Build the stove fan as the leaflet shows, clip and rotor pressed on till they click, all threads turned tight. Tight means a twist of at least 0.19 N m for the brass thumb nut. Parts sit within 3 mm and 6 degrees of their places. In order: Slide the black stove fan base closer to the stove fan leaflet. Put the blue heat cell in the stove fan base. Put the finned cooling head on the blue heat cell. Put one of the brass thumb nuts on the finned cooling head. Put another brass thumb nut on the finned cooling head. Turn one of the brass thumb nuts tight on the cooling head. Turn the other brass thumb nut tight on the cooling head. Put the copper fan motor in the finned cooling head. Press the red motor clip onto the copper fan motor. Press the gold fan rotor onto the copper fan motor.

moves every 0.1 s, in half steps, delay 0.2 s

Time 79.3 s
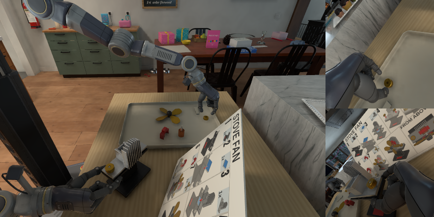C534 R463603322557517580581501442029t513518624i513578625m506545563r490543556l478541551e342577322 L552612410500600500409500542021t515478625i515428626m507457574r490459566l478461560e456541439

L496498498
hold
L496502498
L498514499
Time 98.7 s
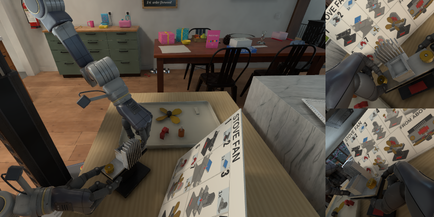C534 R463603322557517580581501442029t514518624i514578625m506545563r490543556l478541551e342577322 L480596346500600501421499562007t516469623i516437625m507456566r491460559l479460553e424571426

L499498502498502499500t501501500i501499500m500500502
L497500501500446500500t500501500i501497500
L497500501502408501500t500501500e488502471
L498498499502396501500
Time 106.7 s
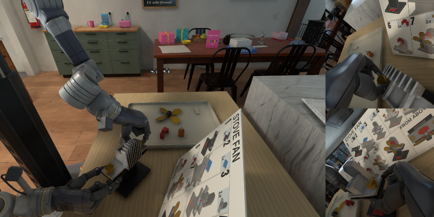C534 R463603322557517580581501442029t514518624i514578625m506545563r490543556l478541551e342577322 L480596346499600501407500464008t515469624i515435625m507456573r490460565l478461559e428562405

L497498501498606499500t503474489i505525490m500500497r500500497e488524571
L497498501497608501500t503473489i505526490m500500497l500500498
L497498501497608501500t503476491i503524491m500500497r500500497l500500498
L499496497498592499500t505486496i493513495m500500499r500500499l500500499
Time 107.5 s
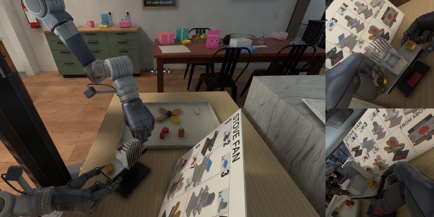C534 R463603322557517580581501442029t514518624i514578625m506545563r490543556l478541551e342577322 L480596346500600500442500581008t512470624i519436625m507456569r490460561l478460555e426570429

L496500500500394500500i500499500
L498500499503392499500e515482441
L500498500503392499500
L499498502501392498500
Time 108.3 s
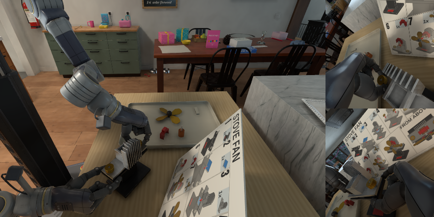C534 R463603322557517580581501442029t514518624i514578625m506545563r490543556l478541551e342577322 L480596346500600500416500446010t514470624i519434625m507456569r490460561l478460555e428561402

hold
Li500502500
L498500504501500498500t501499500i497501499m499500505r500500505l501501504
L498500504501496498500t503479493i500520492m499500503r500499503l501501503
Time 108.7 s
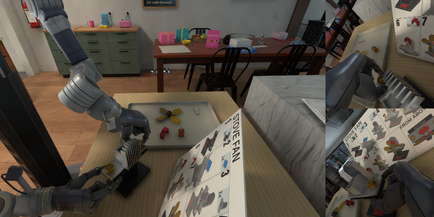C534 R463603322557517580581501442029t514518624i514578625m506545563r490543556l478541551e342577322 L480596346500600500419500441009t514469623i519434625m507456569r490460561l478460555e428560400

L498498504500510500500t506462482i504536481m500500499r500499499l501500500
L499498502500554500500t507456475i507541475r500500497
L499498502500592500500t506459477i507539478m500500497r500500497l501500497e494542579
L498498504500604500500t505461479i507538480m500500497r500500497l501500498
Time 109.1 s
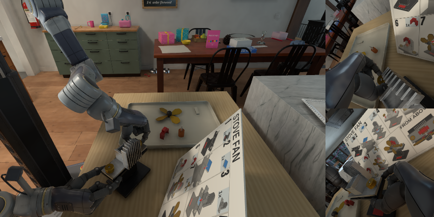C534 R463603322557517580582501442029t514518624i514578625m506545563r490543556l478541551e342577322 L480596346500600501415500448005t515467623i516436624m506456571r490459563l479461557e428560401

L499498502499606502500t503465482i506535482m500500497l500500498
L499498502497608501500t502470486i505531486m500500497r500500497l500500498
L499498502498608499500t501476490i504525490m500500497l500500498
L500498500498606499500t502480493i502520493m500500497r500499497l500499498e511500548
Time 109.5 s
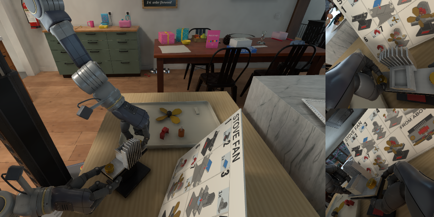C534 R463603322557517580581501442029t514518624i514578625m506545563r490543556l478541551e342577322 L480596346499600501403499524005t515466623i516436624m506456567r490460560l479461554e425569419

L500498500498590499500t502488496i501513496m500500499r500500499l500500499
L500498500498554499500t501497499i501502499m500500501r500500501l500500501
L500498500500504500500t500500499i501499500m500500502
L498498499500446500500t500501499i501497500
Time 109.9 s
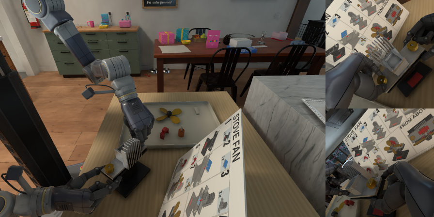C534 R463603322557517580581501442029t514518624i514578625m506545563r490543556l478541551e342577322 L480596346500600500442500582007t514468623i516436624m506456564r490460558l479460552e426570429

L498500499500408500500i500498500
L496500498500394500500
L498498499501392498500t502501501i498498501m500500508r500500507l500501506
L499498502501392498500t502495500i499506499m500500506r500500505l500500505e522472429
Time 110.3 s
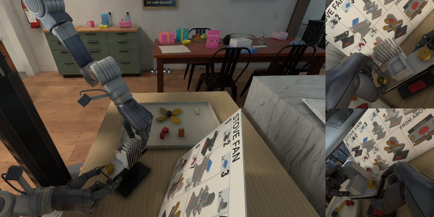C534 R463603322557517580581501442029t514518624i514578625m506545563r490543556l478541551e342577322 L480596346499600500413499549010t514470623i517433624m506456566r490460559l479460553e424571426

L499498502503390499500t503485496i501515496m500500502r500499501l500499501
L499496502503390499500t502481494i502519494m500500497r500500497l501499497
L497496501501408498500t504473489i504524490r500500497
L497496501501448498500t506461480i506536481m500500497r500500497l501499498
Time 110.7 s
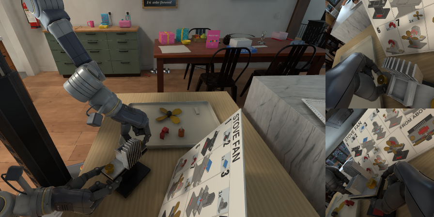C534 R463603322557517580581501442029t514518624i514578625m506545563r490543556l478541551e342577322 L480597346499600500405499469008t515469623i516435624m507457571r490459563l478460557e427566412

L499496502500498500500m500500497l500499498
L501496503500554500500t507461479i504537480m500500497r499500497l500500498
L500498504500592500500t508463481i505535482m500500497r499499497l500500498
L498496504500604500500t506466483i504531485m500500497l500499498
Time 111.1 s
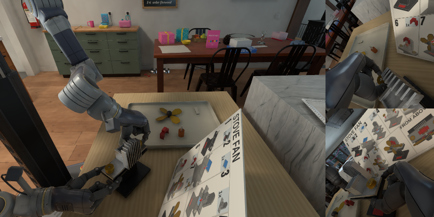C534 R463603322557517580582501442029t514518624i514578625m506545563r490543556l478541551e342577322 L480597346500600500415500448006t513467623i517436624m507457567r491459559l479459554e428560402

L497496501500608500500t504470487i504527489m500499498e488532582
L498498499498608499500t501475490i503524491r500499499l500499499
L498498499498608499500t501477491i502522492m500499499r500499499
L497498501500608500500t500480493i503520493m500499499
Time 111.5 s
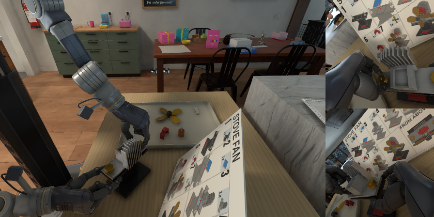C534 R463603322557517580581501442029t514518624i514578625m506545563r490543556l478541551e342577322 L480596346499600501403499525006t517466623i518435625m507456564r490459557l478458552e425569419

L498496499498590499500t500488496i502512496
L498496499498552499500t500498499i499502499m500500501
L498498499500504500500t500501500i499499500m500501501
L496498500500448500500t500502499i500497500
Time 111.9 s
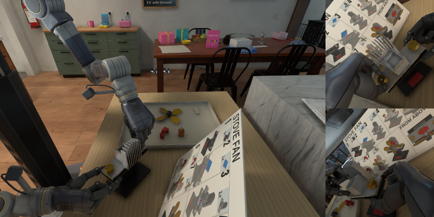C534 R463603322557518580581501442029t514518624i514578625m506545563r490543556l478541551e342577322 L480596346500600500444500583008t517468623i515435624m507455563r490458556l478458551e426570429

L496498500500408500500
L497500501500394500500e500494457
L499500502500392500500t499503501i500499501m500501505r500502505l501502504
L500498500501392498500t499500501i501502500m500501510r500502510l501503508
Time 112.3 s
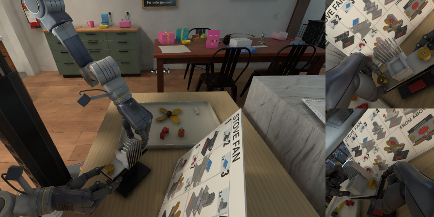C534 R463603322557517580581501442029t514518624i514578625m506545563r490543556l478541551e342577322 L480596346499600500408499540011t517470623i515432624m507456564r490458556l478458551e424571424

L498498499503392499500t498504502i500499501m500500510
L497498501503392499500t499497500i500504499m500499505
L497498501503408499500t499500500i499500500m500499502
L497498501501446498500t500498500i500504500
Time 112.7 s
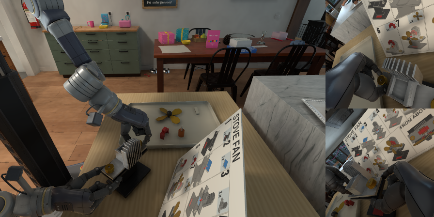C534 R463603322557517580581501442029t514518624i514578625m506545563r490543556l478541551e342577322 L480596346500600500405499469013t515472624i515431625m507457573r490460565l479461559e427566411

L497498503500496500500
L498498504500554500500t500498500i500502500
L498500504500594500500t501485495i502514495m500500498r500500498l500500499e495542582
L498500504500606500500t503474490i504525490m500500497r500500497l501500497
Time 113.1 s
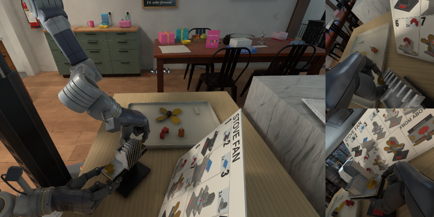C534 R463603322557517580581501442029t514518624i514578625m506545563r490543556l478541551e342577322 L480596346500600500415500447010t515470624i515434625m507456574r490460566l479461559e428561401

L497498501500606500500m500500497
L497498501500606500500t502476491m500500497r500500497l501499497
L497498501500608500500m500500497r500500497
L498498499498608499500t502478492i504521492m500500497l500500498
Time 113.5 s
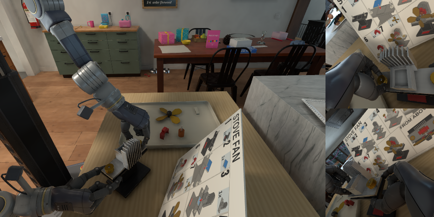C534 R463603322557517580581501442029t514518624i514578625m506545563r490543556l478541551e342577322 L480596346500600501406499534006t516468623i515436624m507456571r490460563l479461556e424570423

L498496499498592499500t501487496i502513496m500500499r500500499l500500499
L498496499498552499500t500498499i500502499m500500501r500500501l500500501
L498496499498502499500t501501500i500499500m500500502e507496505
L497498501500446500500t500502500i500498500
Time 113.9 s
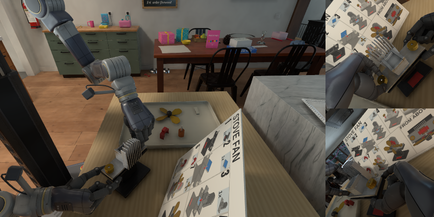C534 R463603322557517580581501442029t514518624i514578625m506545563r490543556l478541551e342577322 L480596346500600501443500582007t515468624i515436624m507456569r490460561l479460554e425570429

L496498500502408501500
L496500498500396500500
L499500502500392500500
L499498502501392498500
